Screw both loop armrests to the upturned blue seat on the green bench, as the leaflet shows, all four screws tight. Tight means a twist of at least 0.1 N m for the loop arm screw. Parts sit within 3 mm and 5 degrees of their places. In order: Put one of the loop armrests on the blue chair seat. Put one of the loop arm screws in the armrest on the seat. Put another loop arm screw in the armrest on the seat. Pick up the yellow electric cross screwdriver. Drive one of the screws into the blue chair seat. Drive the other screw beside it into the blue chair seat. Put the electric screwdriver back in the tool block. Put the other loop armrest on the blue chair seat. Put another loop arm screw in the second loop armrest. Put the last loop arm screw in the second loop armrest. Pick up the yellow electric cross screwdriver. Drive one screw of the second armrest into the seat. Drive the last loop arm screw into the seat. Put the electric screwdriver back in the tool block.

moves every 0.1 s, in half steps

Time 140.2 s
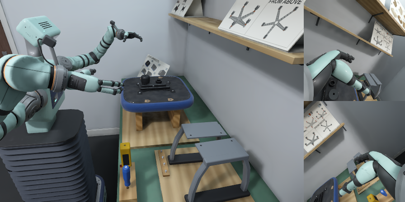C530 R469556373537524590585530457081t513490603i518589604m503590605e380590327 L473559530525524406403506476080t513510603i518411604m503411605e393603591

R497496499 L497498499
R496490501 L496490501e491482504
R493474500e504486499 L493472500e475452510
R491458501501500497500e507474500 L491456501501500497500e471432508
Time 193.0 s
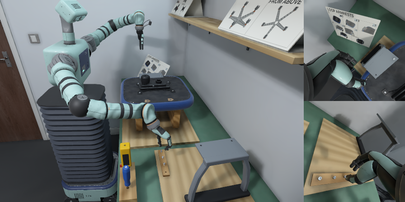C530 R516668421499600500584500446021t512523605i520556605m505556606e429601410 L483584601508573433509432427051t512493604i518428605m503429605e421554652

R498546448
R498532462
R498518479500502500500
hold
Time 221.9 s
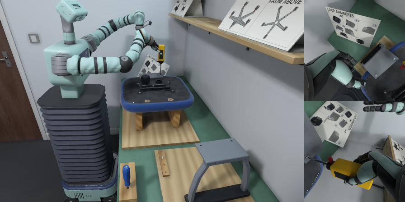C530 R517590576573568493510500600037t512515607i518564607m504564608e463583491 L483584601508573433509432427051t512493604i518428605m503429605e421554652

R499500498
R497502499
R496502498
R495504496
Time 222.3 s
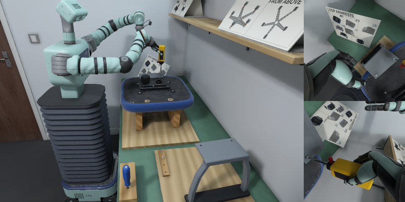C530 R518591576573568493510500600037t511515607i518564607m503564608e463584491 L483584601508573433509432427051t512493604i518428605m503429605e421554652

R495506496
R495508496
hold
hold
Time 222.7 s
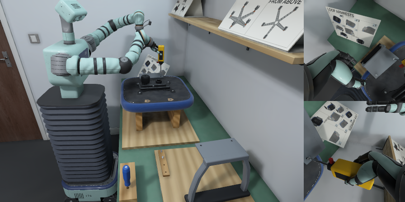C530 R517592576573568494509499600037t510515606i518564607m503564608e463585491 L483584601508573433509432427051t512493604i518428605m503429605e421554652

hold
R502506496
hold
hold
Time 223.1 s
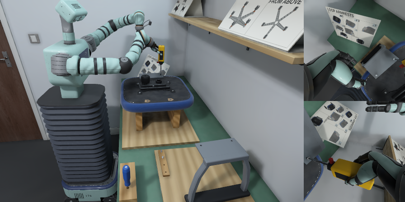C530 R517592576573568494509499600037t509515606i518564607m503564608e463585490 L483584601508573433509432427051t512493604i518428605m503429605e421554652

hold
R501506497
hold
hold
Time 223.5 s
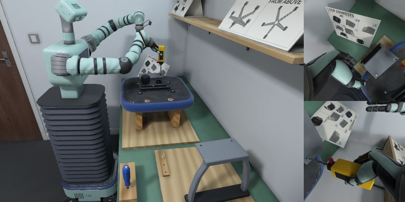C530 R517592576573568494509499600037t509515606i518564607m503564608e463585491 L483584601508573433509432427051t512493604i518428605m503429605e421554652

hold
hold
R499506496
hold
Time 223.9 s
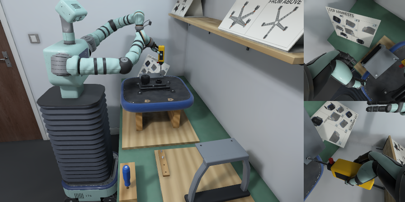C530 R517592576573568494509499600037t509515606i518564607m503564608e463585490 L483584601508573433509432427051t512493604i518428605m503429605e421554652

hold
hold
hold
hold
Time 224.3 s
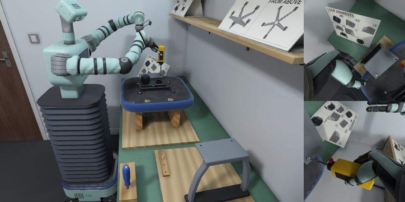C530 R517592576573568494509499600037t509515606i518564607m503564608e463585490 L483584601508573433509432427051t512493604i518428605m503429605e421554652

hold
R501506497
hold
hold
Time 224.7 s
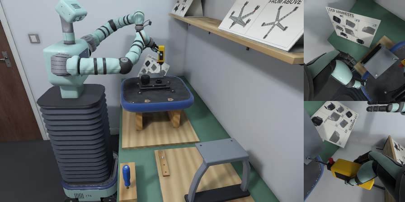C530 R517592576573568494509499600037t509515606i518564607m503564608e463585491 L483584601508573433509432427051t512493604i518428605m503429605e421554652

hold
hold
R499506496
hold
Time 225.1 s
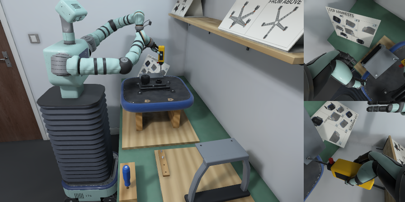C530 R517592576573568494509499600037t509515606i518564607m503564608e463585490 L483584601508573433509432427051t512493604i518428605m503429605e421554652

hold
hold
hold
hold
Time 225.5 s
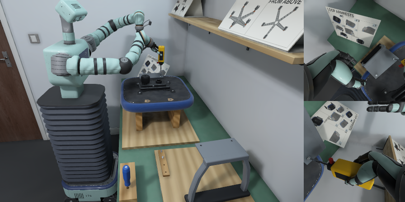C530 R517592576573568494509499600037t509515606i518564607m503564608e463586490 L483584601508573433509432427051t512493604i518428605m503429605e421554652

hold
hold
R499506496
hold
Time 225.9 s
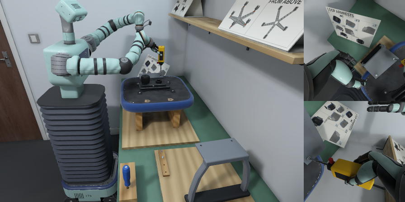C530 R517593576573568494509499600037t509515606i518564607m503564608e463586490 L483584601508573433509432427051t512493604i518428605m503429605e421554652

hold
hold
hold
hold
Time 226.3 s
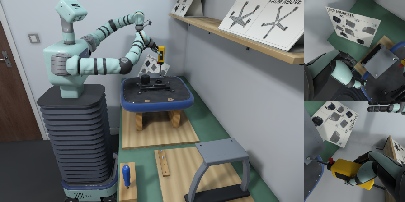C530 R517593576573568494509499600037t509515606i518564607m503564608e463586490 L483584601508573433509432427051t512493604i518428605m503429605e421554652

hold
R501506497
hold
hold
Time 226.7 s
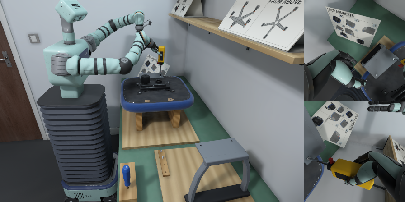C530 R517593576573568494509499600037t509515606i518564607m503564608e463586490 L483584601508573433509432427051t512493604i518428605m503429605e421554652

hold
hold
hold
hold
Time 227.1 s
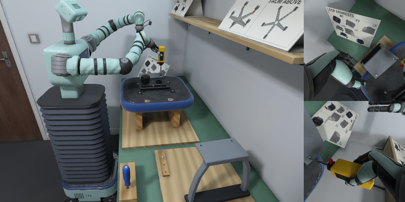C530 R517593576573568495508499600037t508515606i518563607m503565607e463586490 L483584601508573433509432427051t512493604i518428605m503429605e421554652

hold
R498504497t507510498
Rt510510498
R499502496496502501500t513512497
